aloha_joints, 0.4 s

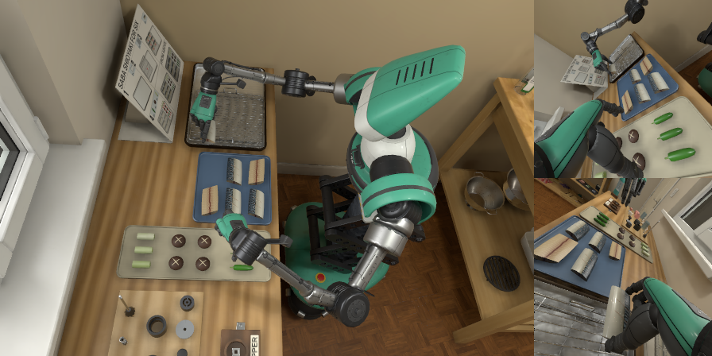R joints 68 31 -30 74 77 -92 -50, 609 -180 79, 1 0 -100, 25 97 0, 58, tips 15 -3 125, 15 97 126, 6 44 64, -10 41 57, -21 41 52. L joints 56 53 -16 100 93 -94 -51, 519 265 151, 17 -1 -99, -18 98 -4, 96, tips 15 12 123, 24 -104 125, 6 -106 125, -10 -40 66, -21 -39 59. Torso joints 183. Base. Camera 559 724 1191, -12 -53 -84, -99 3 12
[0.974, 0.919, -0.282, 1.740, 1.627, -1.645, -0.896, 1.00, 0.015, 0.012, 0.123, 0.024, -0.104, 0.125, 0.006, -0.106, 0.125, -0.010, -0.040, 0.066, -0.021, -0.039, 0.059, 1.186, 0.535, -0.526, 1.292, 1.352, -1.613, -0.877, 0.61, 0.015, -0.003, 0.125, 0.015, 0.097, 0.126, 0.006, 0.044, 0.064, -0.010, 0.041, 0.057, -0.021, 0.041, 0.052, 0.183, 0.000, 0.000, 0.000]

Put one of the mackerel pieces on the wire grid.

[0.973, 0.920, -0.282, 1.740, 1.628, -1.645, -0.897, 1.00, 0.015, 0.012, 0.123, 0.024, -0.106, 0.124, 0.006, -0.106, 0.125, -0.010, -0.040, 0.066, -0.021, -0.039, 0.059, 1.204, 0.597, -0.484, 1.183, 1.374, -1.639, -1.000, 0.45, 0.016, 0.016, 0.127, 0.016, 0.080, 0.129, 0.006, 0.045, 0.063, -0.010, 0.042, 0.056, -0.021, 0.041, 0.052, 0.183, 0.000, 0.000, 0.000]
